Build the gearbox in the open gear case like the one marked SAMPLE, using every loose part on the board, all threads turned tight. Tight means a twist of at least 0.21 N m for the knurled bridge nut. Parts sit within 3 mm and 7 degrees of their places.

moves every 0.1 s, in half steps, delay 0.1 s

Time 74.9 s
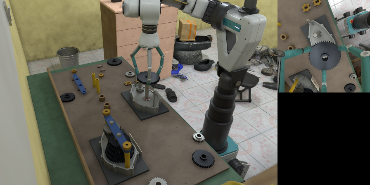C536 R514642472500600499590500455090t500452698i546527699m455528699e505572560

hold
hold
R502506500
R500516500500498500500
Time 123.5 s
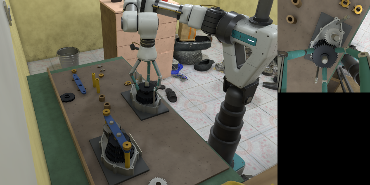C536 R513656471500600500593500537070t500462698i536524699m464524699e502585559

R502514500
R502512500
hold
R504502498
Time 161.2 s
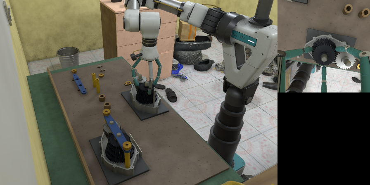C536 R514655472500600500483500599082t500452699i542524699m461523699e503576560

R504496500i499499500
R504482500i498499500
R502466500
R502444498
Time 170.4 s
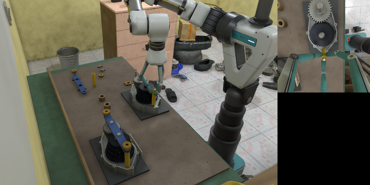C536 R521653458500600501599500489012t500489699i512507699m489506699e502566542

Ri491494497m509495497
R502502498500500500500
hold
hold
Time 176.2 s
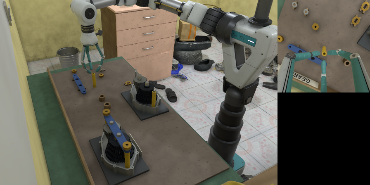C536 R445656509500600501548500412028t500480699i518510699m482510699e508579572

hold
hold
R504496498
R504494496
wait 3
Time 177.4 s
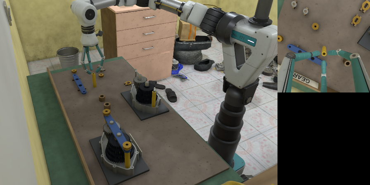C536 R445659509500600501548501412028t500480699i518510699m482510699e508580572

R504532500
R504522500
hold
hold
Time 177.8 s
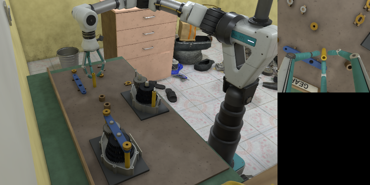C536 R446664509500600501548501412028t500480699i518510699m482510699e508582572

hold
R502498498
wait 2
Rt500504500i496498500m504498500
hold
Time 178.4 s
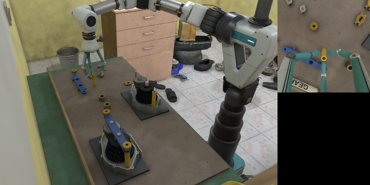C536 R445665509500600501548501412026t500481699i517510699m483510699e508582572

Rt500504500i496498500m504498500
Rt500504500i496498500m504498500
Rt500501500i498499500m502499500
Rt500505498i492496497m507496497
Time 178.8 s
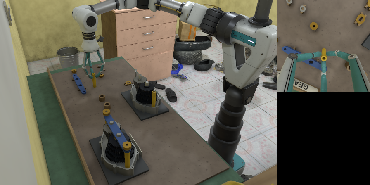C536 R445665509500600501548501412015t500486699i512507699m488507699e508582572

Rt500500501i499499500m501499500
Rt500504499i494497498m505497498
Rt500507498i490495497m510495497
Rt500508497
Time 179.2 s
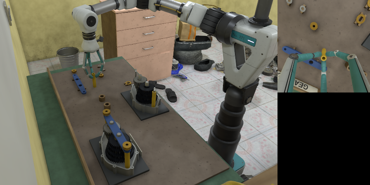C536 R445665509500600501548501412012t500487699i511506699m489506699e508582572

R504490500
R506476498t500506498
R518458495
R539438491e513480515
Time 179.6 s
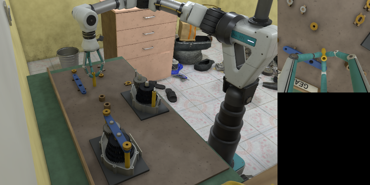C536 R446662509500600501548501412012t500488698i511506699m489507699e508581573

R565426485
R590418477
R606418474
R614418473
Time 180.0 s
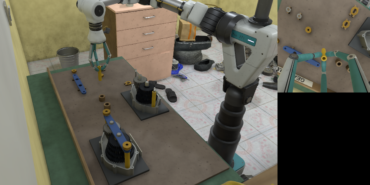C536 R459649506499600501548501412012t500488698i511506699m489507699e512577577

R616418473
R616418473
R614418473e517480515
R614420473e515476511
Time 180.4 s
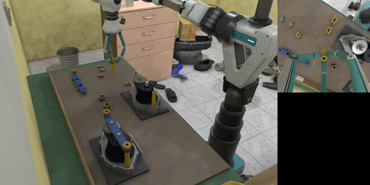C536 R478636501499600501548501412012t500488698i511506699m489507699e515574581

R608424472e512474505
R600430476e510476503
R582442480
R559458487
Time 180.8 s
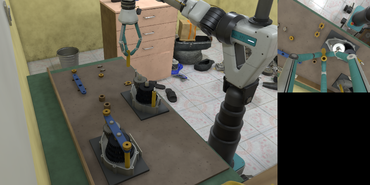C536 R495624497499600501548501412012t500488698i511506699m489507699e517569581

R537474493
R520486496
hold
hold
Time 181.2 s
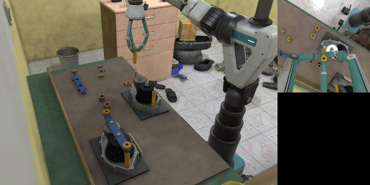C536 R499621497500600501548501412012t500488698i511506699m489507699e517568580

hold
R506516500
R510536501
R510544503
R508540503
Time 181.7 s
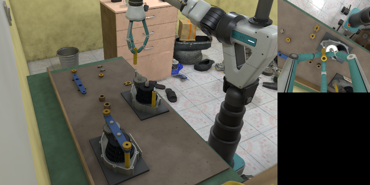C536 R500625497500600501548501412012t500488698i511506699m489507699e517570581

R506532500
R506532498
R504544498
R502558500i490496496m509494496
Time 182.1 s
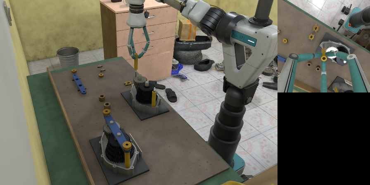C536 R500631497500600501548501412012t500488698i511506699m489507699e517573582

R502572502
R500578502e503528516
R502580500e503524514
R502576500
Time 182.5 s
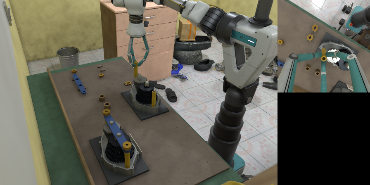C536 R500643497500600501548501412012t500488698i510506699m489506699e517577583

R502562500
R502542500m510496497
R502522500
hold
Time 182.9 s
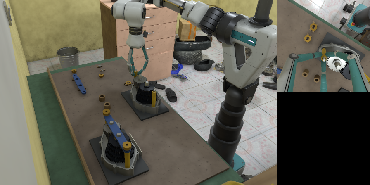C536 R500654497500600501548501412012t500488698i510507699m489506699e516579584

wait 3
Rt500503499i495497498m505497498
Rt500501500i500500501m501500500
Rt500499500i501501500m499501500
Rt500498500i501501500m499501500
Rt500497500i501501499m498501500
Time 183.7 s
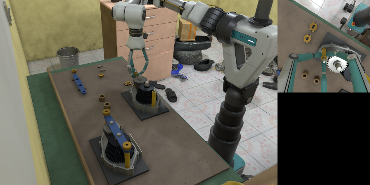C536 R500655497500600501548501412015t500487699i512508699m487508699e516579584

Rt500497500i502501500m498501500
Ri502501500m498501500
Rt500498500i503501500m498501500
R504490498
R504476498t500498500i502501500
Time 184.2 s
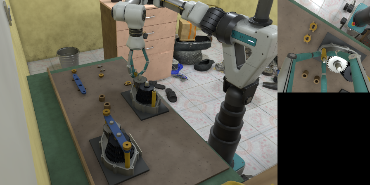C536 R500655497500600501548501412021t500483699i515509699m485509699e516579584

R502456498t500499501
R502438498t500499501
R502434498m499500500
R504446498
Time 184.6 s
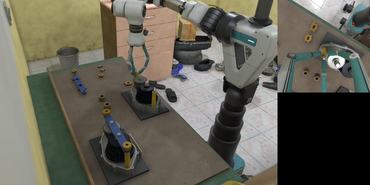C536 R500648497500600501548501412024t500481700i516510699m485509699e517577584

R504462500
R504480500
hold
hold
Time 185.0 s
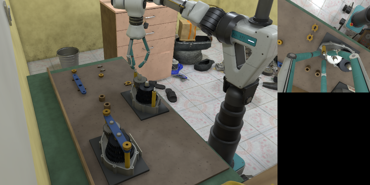C536 R500642497500600501548501412024t500481700i516510699m484509699e517576583

hold
Rt500499500i501500501
Rt500488503i510506504m490506504
Rt500464506i531518506m469518506
Rt500440503i552530503m448530503
